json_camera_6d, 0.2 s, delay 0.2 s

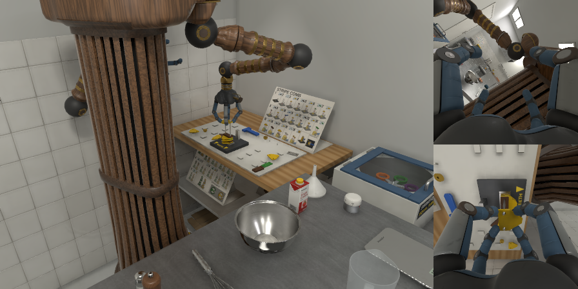R 58 -136 1838, 2 90 44, -99 -3 12, 51, tips 0 -35 178, 36 0 179, 1 36 178, -34 0 178. L -251 -431 1647, 65 2 -76, 1 -100 -1, 138, tips 0 79 179, 78 0 179, 0 -79 179, -78 0 179. Base. Camera 1714, -2 -90 -44
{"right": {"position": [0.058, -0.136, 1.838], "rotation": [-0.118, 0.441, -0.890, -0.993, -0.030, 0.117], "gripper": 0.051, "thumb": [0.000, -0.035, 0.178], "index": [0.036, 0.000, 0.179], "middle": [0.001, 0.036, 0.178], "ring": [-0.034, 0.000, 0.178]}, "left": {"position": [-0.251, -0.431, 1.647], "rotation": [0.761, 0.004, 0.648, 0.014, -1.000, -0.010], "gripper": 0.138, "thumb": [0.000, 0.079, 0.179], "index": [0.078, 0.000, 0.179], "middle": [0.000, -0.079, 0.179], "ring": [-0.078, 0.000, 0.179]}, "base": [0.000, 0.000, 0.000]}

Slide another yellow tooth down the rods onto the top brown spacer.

{"right": {"position": [0.059, -0.092, 1.859], "rotation": [-0.119, 0.440, -0.890, -0.993, -0.030, 0.117], "gripper": 0.036, "thumb": [0.000, -0.032, 0.177], "index": [0.026, 0.001, 0.174], "middle": [0.002, 0.027, 0.175], "ring": [-0.030, 0.003, 0.177]}, "left": {"position": [-0.251, -0.431, 1.647], "rotation": [0.761, 0.004, 0.648, 0.014, -1.000, -0.010], "gripper": 0.138, "thumb": [0.000, 0.079, 0.179], "index": [0.079, 0.000, 0.179], "middle": [0.000, -0.079, 0.179], "ring": [-0.079, 0.000, 0.179]}, "base": [0.000, 0.000, 0.000]}
